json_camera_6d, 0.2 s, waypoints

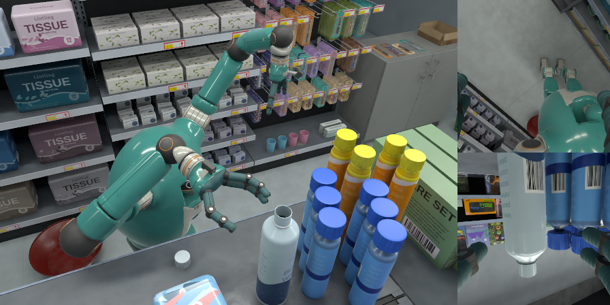R 38 121 802, 74 55 -38, 65 -47 59, 96, tips 0 -57 146, 12 56 146, -12 56 146. L 167 -187 1344, -1 77 64, -39 58 -71, 126, tips 0 75 145, 12 -74 147, -12 -74 147. Camera 2078, 1 -77 -64
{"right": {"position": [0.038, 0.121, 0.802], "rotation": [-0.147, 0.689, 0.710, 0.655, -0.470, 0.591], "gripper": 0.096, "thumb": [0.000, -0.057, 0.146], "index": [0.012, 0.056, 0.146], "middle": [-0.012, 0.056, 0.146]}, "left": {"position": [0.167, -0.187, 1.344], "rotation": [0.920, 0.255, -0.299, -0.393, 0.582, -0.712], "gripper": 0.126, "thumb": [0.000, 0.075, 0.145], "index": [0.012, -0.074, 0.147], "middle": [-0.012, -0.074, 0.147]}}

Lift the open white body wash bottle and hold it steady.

{"right": {"position": [0.047, 0.132, 0.784], "rotation": [-0.147, 0.689, 0.710, 0.655, -0.470, 0.592], "gripper": 0.088, "thumb": [0.000, -0.053, 0.146], "index": [0.012, 0.051, 0.146], "middle": [-0.012, 0.051, 0.146]}, "left": {"position": [0.167, -0.187, 1.344], "rotation": [0.920, 0.255, -0.299, -0.393, 0.582, -0.712], "gripper": 0.126, "thumb": [0.000, 0.075, 0.145], "index": [0.012, -0.074, 0.147], "middle": [-0.012, -0.074, 0.147]}}
